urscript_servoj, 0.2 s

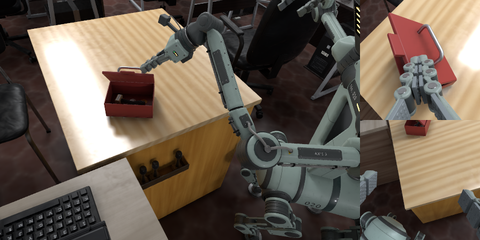R joints 102 76 -33 128 -64 91 51, 375 -210 1031, 64 46 -61, 37 -88 -28, 116. L joints 90 20 -60 77 -134 91 48, 772 93 899, 71 3 -70, 6 -100 1, 0. Torso joints 137. Camera 539 719 1378, 11 -67 -73, -96 -26 9
servoj([1.7828, 1.3225, -0.5822, 2.2416, -1.1195, 1.5914, 0.8926]) # right
rq_move(0) # right
servoj([1.5706, 0.3494, -1.0416, 1.3499, -2.3460, 1.5897, 0.8444]) # left
rq_move(255) # left
set_torso([0.137])

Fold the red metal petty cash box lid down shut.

servoj([1.7839, 1.3210, -0.5826, 2.2418, -1.1205, 1.5934, 0.8941]) # right
servoj([1.5177, 0.4226, -1.0410, 1.4298, -2.3447, 1.5763, 0.8522]) # left
